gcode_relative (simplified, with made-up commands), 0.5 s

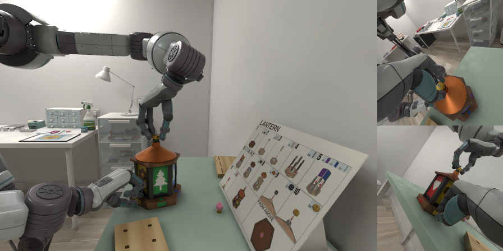R 542 -137 30, 47 48 -74, 52 53 67, 0, tips 21 44 153, 24 73 155, 9 54 93. L 600 -71 222, 0 0 -100, 86 -50 0, 23, tips 21 -35 153, 34 -78 155, 9 -78 155. Base. Camera 657 -726 371, 7 98 -18, 100 -7 2

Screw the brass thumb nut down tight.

T1 M100 (index) -1.0 -0.6 0.5
T2 G91 G1 X0.0 Y0.0 Z0.0 A0.0 B0.0 C0.0 S31.6
T2 M100 (thumb) 0.1 5.3 0.0
T2 M100 (index) 0.1 -4.5 0.2
T2 M100 (middle) -0.2 -6.8 -0.8
